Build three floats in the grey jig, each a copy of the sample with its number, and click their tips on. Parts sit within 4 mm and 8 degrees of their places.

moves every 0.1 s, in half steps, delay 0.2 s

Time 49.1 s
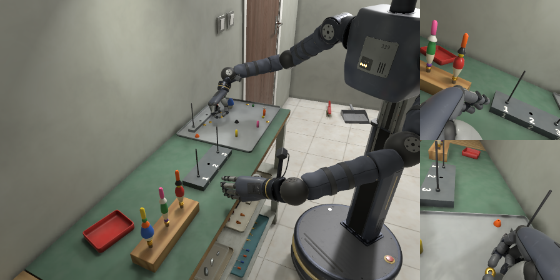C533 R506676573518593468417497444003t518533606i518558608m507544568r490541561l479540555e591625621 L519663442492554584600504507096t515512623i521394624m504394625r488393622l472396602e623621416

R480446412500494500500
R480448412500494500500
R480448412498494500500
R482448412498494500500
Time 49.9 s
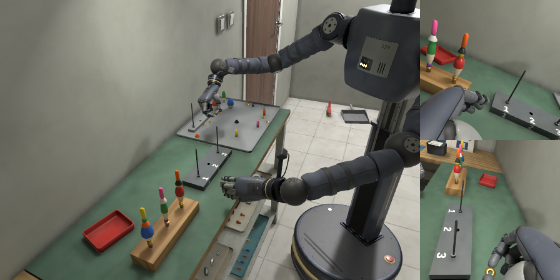C533 R497653534522593469424497435003t518533606i518558608m507544568r490541561l479540555e570624603 L519663442492554584600504507096t515512623i521394624m504394625r488393622l472396602e623621416

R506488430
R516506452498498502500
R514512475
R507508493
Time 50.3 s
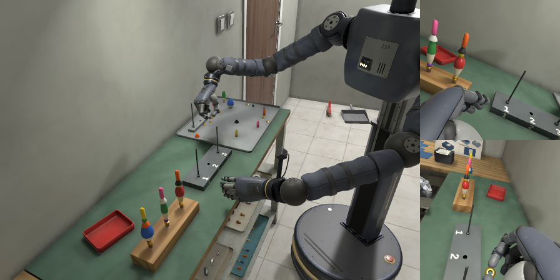C533 R497648517523593470426497433003t518533606i518558608m507544568r490541561l479540555e565625593 L519663442492554584600504507096t515512623i521394624m504394625r488393622l472396602e623621416

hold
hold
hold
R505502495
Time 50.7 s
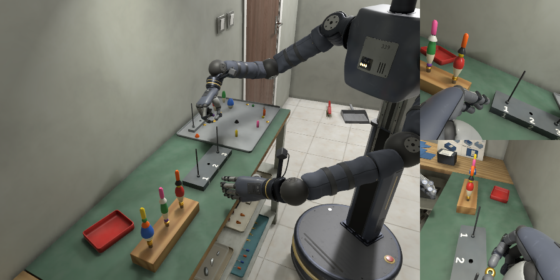C533 R498650515523593470426496432003t518533606i518558608m507544568r490541561l479540555e565626593 L519663442492554584600504507096t515512623i521394624m504394625r488393622l472396602e623621416

R510504490
R512506488
R510508488
R506510491
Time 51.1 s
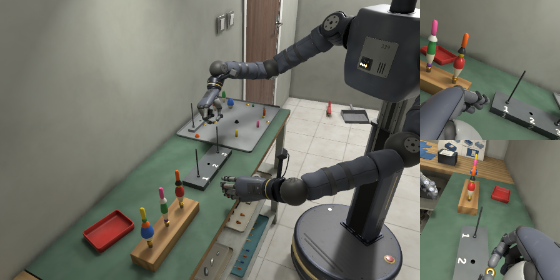C533 R500650513523593470426496432003t518533606i518558608m507544568r490541561l479540555e566627593 L519663442492554584600504507096t515512623i521394624m504394625r488393622l472396602e623621416

R503508495
R502510498
R500512500
R500514500
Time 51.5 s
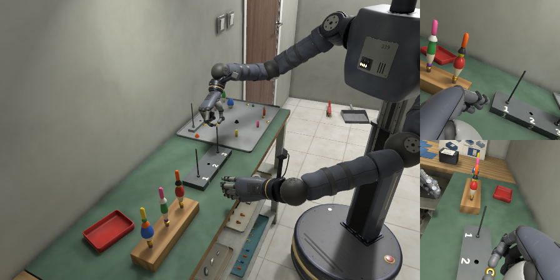C533 R501653512523593470426496432003t518533606i518558608m507544568r490541561l479540555e567628592 L519663442492554584600504507096t515512623i521394624m504394625r488393622l472396602e623621416

R500514500
R502520500
R500528500
R500542500
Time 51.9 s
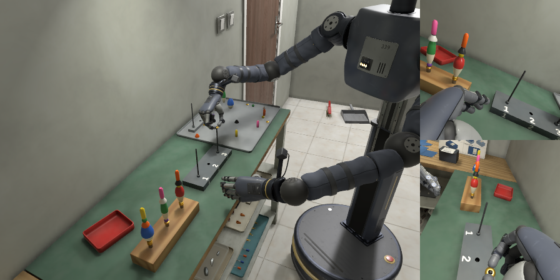C533 R501656512523593470427496432003t518533606i518558608m507544568r490541561l479540555e568629592 L519663442492554584600504507096t515512623i521394624m504394625r488393622l472396602e623621416

R500554502
R500562500
R500566500
R500566500
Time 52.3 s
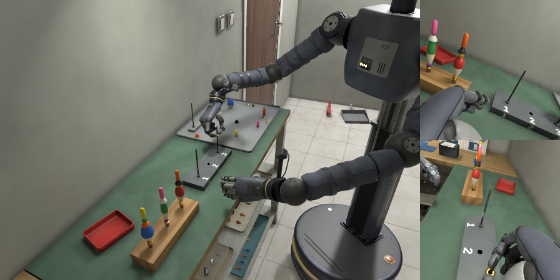C533 R500668512523593470427496432003t518533606i518558608m507544568r490541561l479540555e570632590 L519663442492554584600504507096t515512623i521394624m504394625r488393622l472396602e623621416

R502564500
R500548500
R500532500
R502516500502500500500
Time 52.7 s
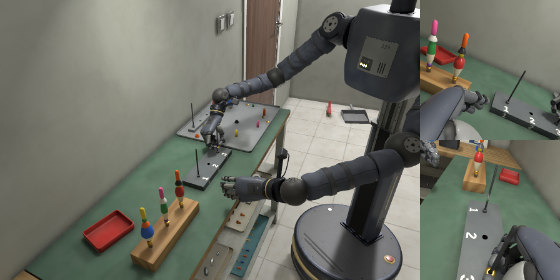C533 R500681512523593470427496432003t518533606i518558608m507544568r490541561l479540555e572636588 L519663442492554584600504507096t515512623i521394624m504394625r488393622l472396602e623621416

hold
hold
hold
Rt499501500i500498499
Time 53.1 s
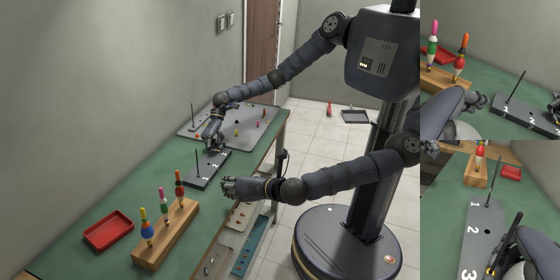C533 R501683512523593470427497432003t518533606i518558608m507544568r490541561l479540555e572636587 L519663442492554584600504507096t515512623i521394624m504394625r488393622l472396602e623621416

Rt500501500i500499500
Rt500498500i500502500
Rt501496501i500503500
Rt500495501i499505500
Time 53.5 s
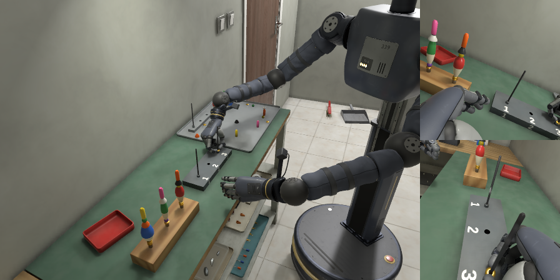C533 R501683512523593470427497432004t518533607i518559608m507544568r490541561l479540555e572636587 L519663442492554584600504507096t515512623i521394624m504394625r488393622l472396602e623621416

Rt500497500i499506500m500500503r500500502l500500502
Rm500500505r500499503
Rr500499504
Ri500501499m499500503r500500502l500500502
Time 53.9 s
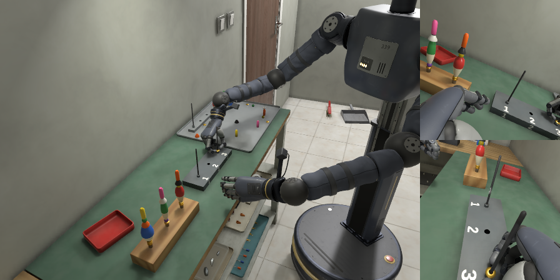C533 R501683512523593471427497432011t518528607i517565608m507544571r490540563l478540557e572636587 L519663442492554584600504507096t515512623i521394624m504394625r488393622l472396602e623621416

Rr500500502
R497490505
R492472510m500500501
R489454516l501499501
R489442520
